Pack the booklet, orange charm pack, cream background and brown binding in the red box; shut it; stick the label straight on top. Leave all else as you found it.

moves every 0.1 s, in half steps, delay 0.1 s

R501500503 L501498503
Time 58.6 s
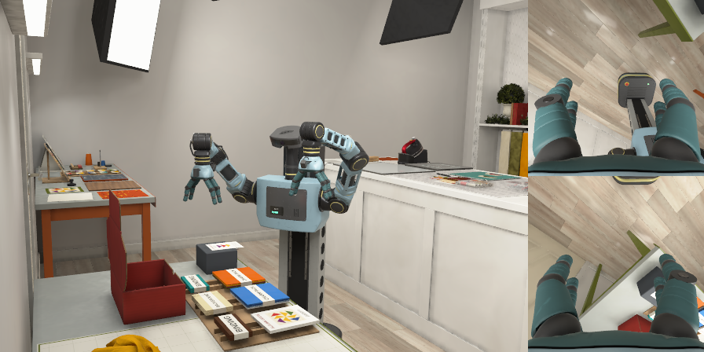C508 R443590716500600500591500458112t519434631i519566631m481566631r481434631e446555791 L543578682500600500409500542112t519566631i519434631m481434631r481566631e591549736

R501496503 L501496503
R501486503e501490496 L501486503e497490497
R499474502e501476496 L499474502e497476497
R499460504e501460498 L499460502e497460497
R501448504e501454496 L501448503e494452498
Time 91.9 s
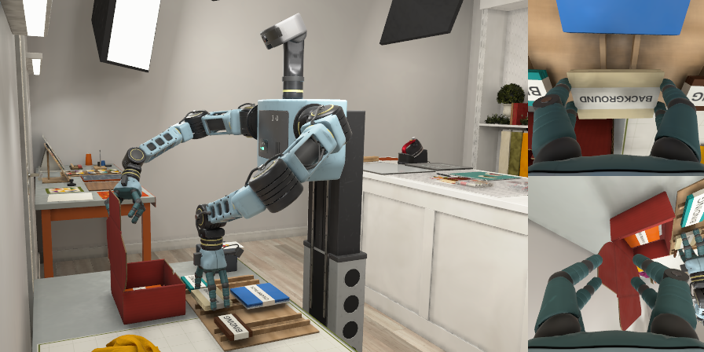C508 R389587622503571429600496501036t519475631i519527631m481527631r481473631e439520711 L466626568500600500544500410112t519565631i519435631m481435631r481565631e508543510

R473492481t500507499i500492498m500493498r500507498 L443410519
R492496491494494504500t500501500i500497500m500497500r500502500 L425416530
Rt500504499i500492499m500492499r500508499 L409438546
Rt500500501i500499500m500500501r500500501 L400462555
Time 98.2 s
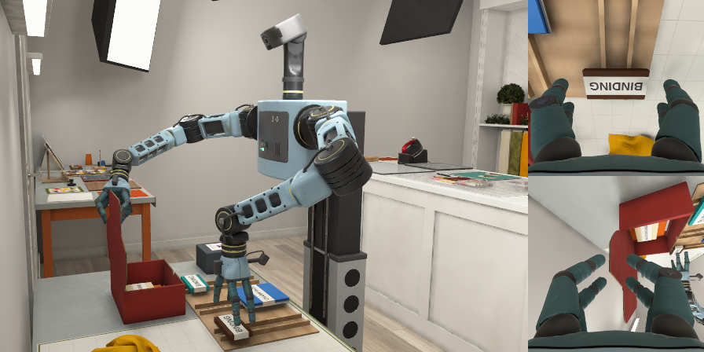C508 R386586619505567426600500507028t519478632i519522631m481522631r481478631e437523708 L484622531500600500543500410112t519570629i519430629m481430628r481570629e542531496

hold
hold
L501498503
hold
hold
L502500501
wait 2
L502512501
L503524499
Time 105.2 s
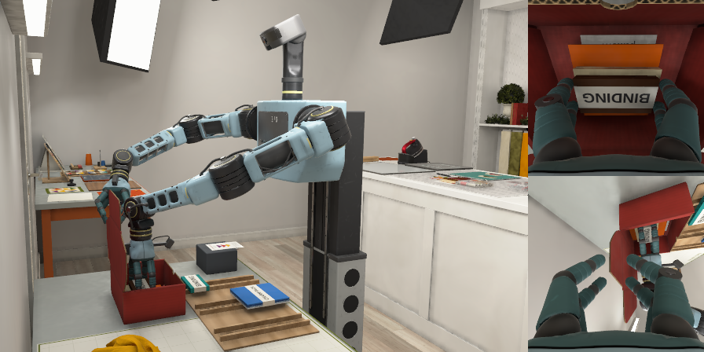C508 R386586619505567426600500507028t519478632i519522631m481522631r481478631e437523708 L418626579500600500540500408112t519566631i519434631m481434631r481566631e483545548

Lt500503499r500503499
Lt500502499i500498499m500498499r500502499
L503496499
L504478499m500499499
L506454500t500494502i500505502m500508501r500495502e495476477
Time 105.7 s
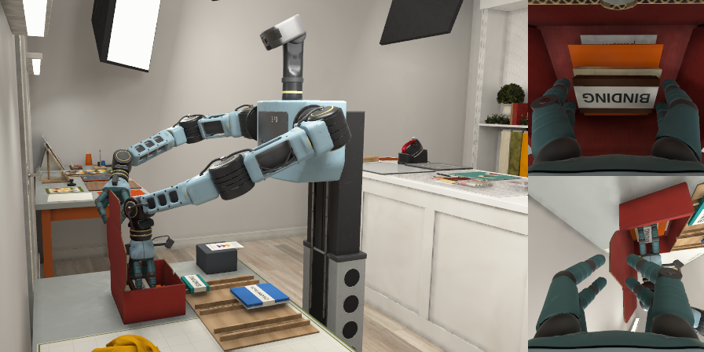C508 R386586619505567426600500507028t519478632i519522631m481522631r481478631e437523708 L418626579500600500540500408112t519569629i519432629m481431630r481569629e483544547

L509424497t500489502i500511502m500513502r500490502
L514404490500502500500m500511501
L526404466502514501500t500487500i500513500m500513500r500486500
L536414440502528501500t500488500i500511500m500511500r500488500
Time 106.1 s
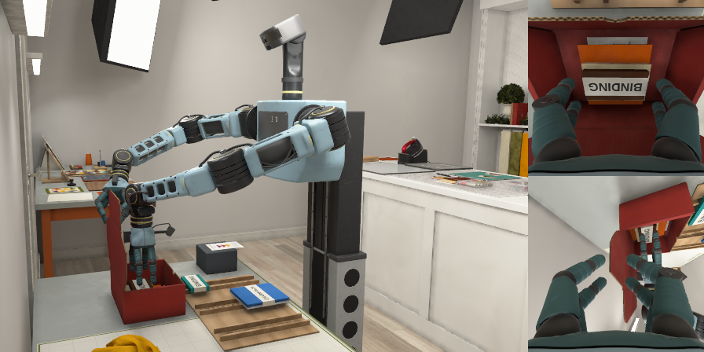C508 R386586619505567426600500507028t519478632i519522631m481522631r481478631e437523708 L419613578499600500539500408102t519559631i519441631m481442631r481560631e483537537

L546428425501546503500t500489500i500511500m500512500r500488500
L549434421501558503500t500488500i500511500m500512500r500488500
L548436423501566503500t500488500i500511500m500512500r500488500e548458417
L548436423501568503500t500489500i500511500m500512500r500488500
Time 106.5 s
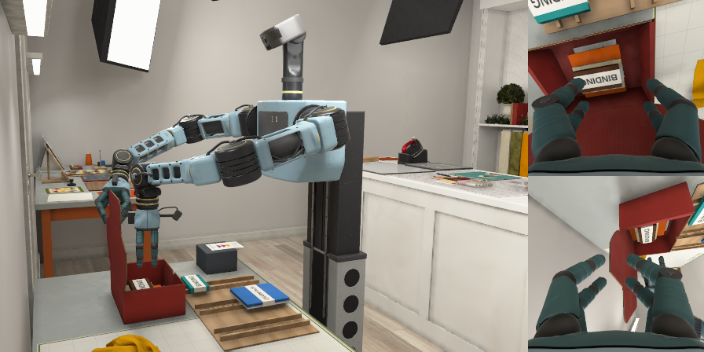C508 R386586619505567426600500507028t519478632i519522631m481522631r481478631e437523708 L426600566497600501512501401075t519544631i519453631m481455631r481546631e491531520

L546438425501568503500t500488500i500511500m500512500r500488500
L541438425499568502500t500488500i500511500m500512500r500488500
L528442427499568502500t500488500i500512500m500512500r500488500
L510446430501568503500t500495500i500512500m500511500r500488500
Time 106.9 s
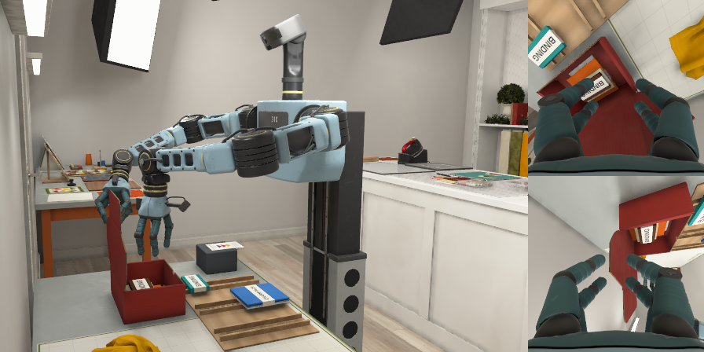C508 R386586619505567426600500507028t519478632i519522631m481522631r481478631e437523708 L433589553496600503471501404048t519530631i519466631m481469631r481533631e501525509

L486452434501568503500t500494500i500511500m500505500r500495500
L463460439501568503500i500506500m500504500r500494500
L441468449501564504500t500497499i500503499m500504499r500496499
L430476458501556504500t500494498i500508497m500510497r500490497
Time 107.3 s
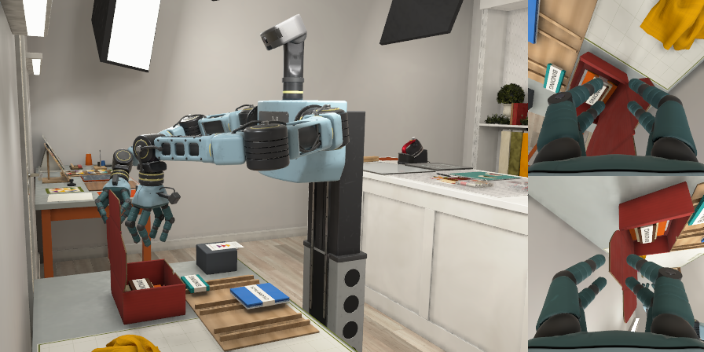C508 R386586619505567426600500507028t519478632i519522631m481522631r481478631e437523708 L430580541496600506434502425030t519523631i519477631m481476631r481524631e502522508

L436484471501542504500t500499500i500501500m500501500r500499500
L452490480499528504500
L474494489499516504500t500502501
hold
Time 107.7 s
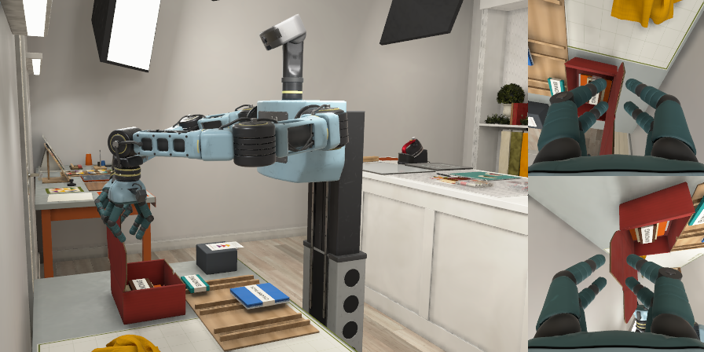C508 R385586619505567426600500507028t519478632i519522631m481522631r481478631e437523708 L419578536496600508418501443026t519521631i519479631m481479631r481521631e496521513

hold
L503500499
hold
R503500497 L503504499
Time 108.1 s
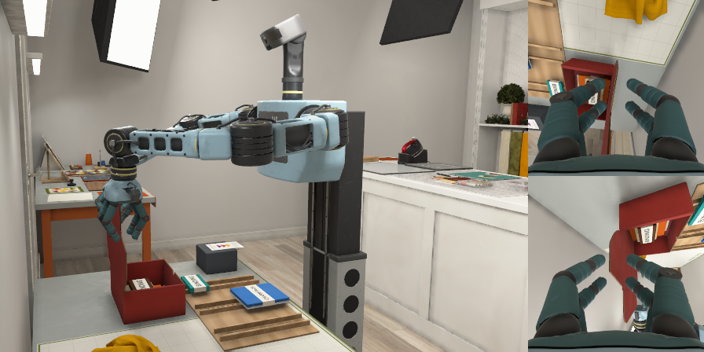C508 R386586619505567426600500507028t519478632i519522631m481522631r481478631e437523708 L418578536495600508417500445028t519522631i519478631m481478631r481522631e496521513

R503510484 L504518501
R505524472e489524477 L503536503e494510506
R506536458e487538468 L505554504500498500500
R505542453e483540461 L505562504
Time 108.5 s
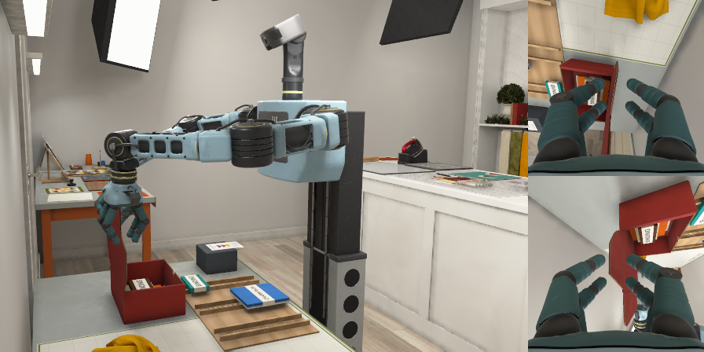C508 R386589616506567426600500507028t519478632i519522631m481522631r481478631e435526705 L418582536495600507417500445028t519522631i519478631m481478631r481522631e495523514

R504538455e485532461 L505558504500498500500
R504530463t500505500i500495500m500495500r500505500e488528467 L503548503t500495500i500505500m500505500r500495500
R505518478t500508497i500490497m500490497r500510497 L505528504t500493498i500511497m500510497r500490497
Rt500504500i500496500m500496500r500504500 L504512501t500496500i500504500m500504500r500495500
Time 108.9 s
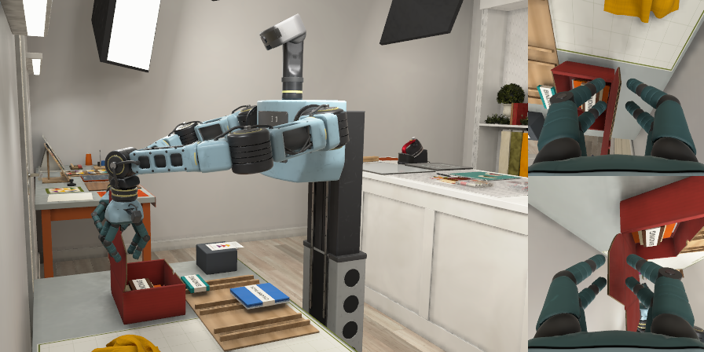C508 R386596608506567426600500507020t519482631i519518631m481518631r481481631e434531700 L418592537495600508417500444020t519518631i519482631m481482631r481519631e495526515

Rt500509497i500488496m500488496r500512496 Lt500492498i500513496m500513496r500487496
Rt500513495i500481492m500481492r500519492 Lt500498501i500502501m500502501r500498501
R503498499t500521490i500471484m500471484r500529484 Li500500501m500500501r500500501
Rt500520489i500473482m500470481r500527483 Lt500494498i500508497m500508497r500492497
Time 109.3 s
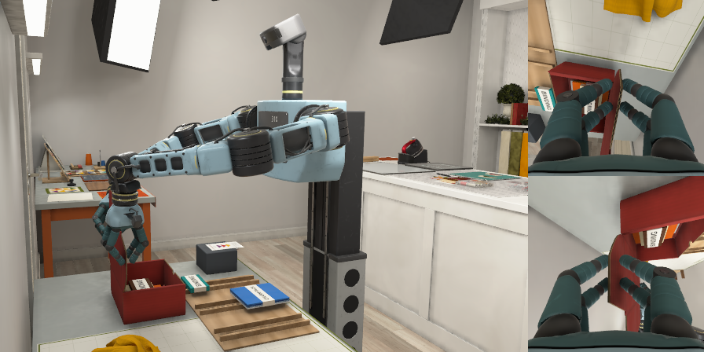C508 R386596608506567426600500507000t519490629i519506627m481510629r481494627e434531700 L418593537495600507417500444009t519514630i519489630m481489629r481511629e495527515

Rt500516491i500480487m500474483r500521487 Lt500484492i500523488m500523488r500477488
Rt500516491i500480487m500474483 L504498501t500482491i500526486m500526486r500474486
Rt500517491i500479486m500473482r500522485 Lt500482490i500525484m500528482r500474483
Rr500523485 Lt500481489i500526482m500529480r500472481
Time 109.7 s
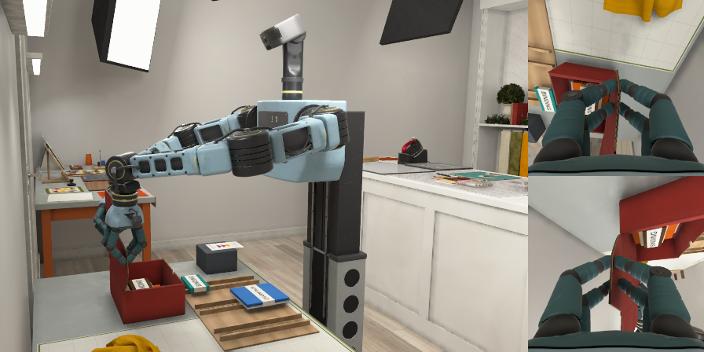C508 R386596608506567426600500507000t519491628i519504626m481509628r481495626e434531700 L418593537495600508417500444000t519509628i519496627m481493628r481506628e495527515

R508498502500500500500i500478486 L508498502
R511498504 L511498504500498500500i500525483
R515498505 L515498507500492500500
R520498504 L516498508500484500500
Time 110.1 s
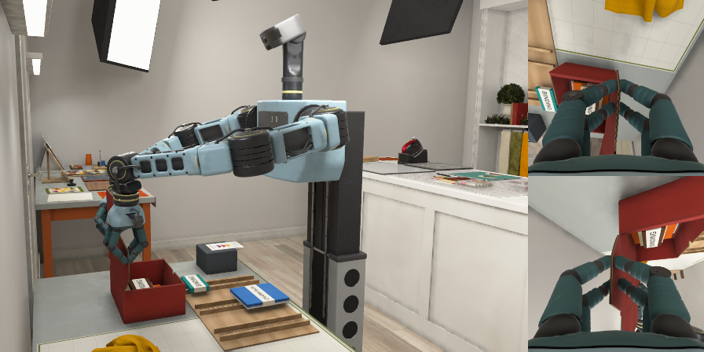C508 R387596608506567426600500508000t519491628i519504626m481508628r481495626e434531701 L419593537495600507418500443000t519509628i519496627m481493628r481506628e496527514

R524498504502506501500 L518498510500472500500
R527498502502514501500 L519498513500458500500
R527498501500532500500 L518498516500448500500
R530498497500546500500 L517496518500442500500
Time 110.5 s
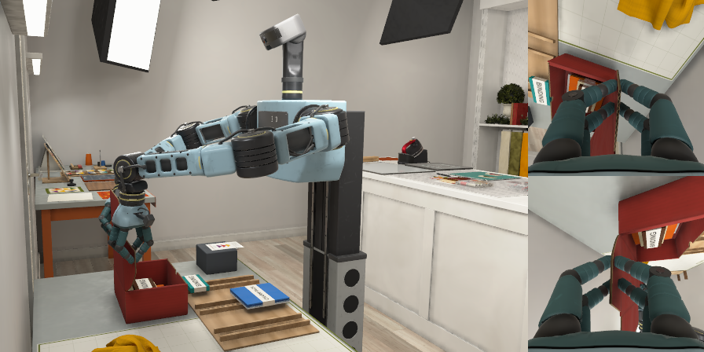C508 R391597609499567426600500499000t519491628i519504626m481508628r481495626e436529705 L422593539493600506433500426000t519509628i519496627m481493628r481506628e498527512

R529498495500550500500 L515496520500446500500
R527498494500546500500 L511498518500454500500
R526500492498540499500 L508498515500460500500
R530500487498542499500 L507498517502456501500
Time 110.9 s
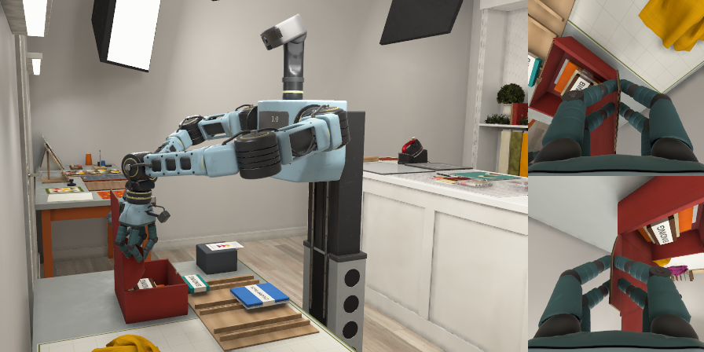C508 R394596609478568430596501470000t519491628i519504626m481508628r481495626e437523708 L424593542492600503458499409000t519509628i519496627m481493628r481506628e499528511

R530500485498548499500 L508498521502450501500e495494503
R526500483497558501500i500478484m500474483r500524483 L507498523502444501500e492496506
R523498480497564501500 L506496527500442500500
R523498476497566503500 L504498527500438500500
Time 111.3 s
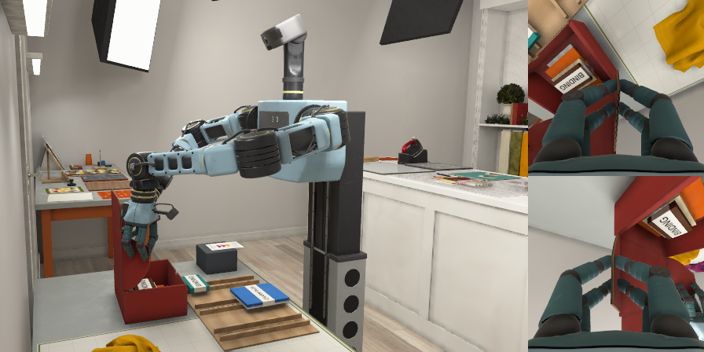C508 R399597608457568440581500442000t519491628i519504626m481508628r481495626e440531710 L425593546491600500489500401000t519509628i519496627m481494628r481506628e498527512

R521498475497566503500 L501498528501438503500
R523500476496562505500 L501500528501440504500
R524504478492560510500 L505502529499444510500
R529508482491556516500 L512506529496448518500
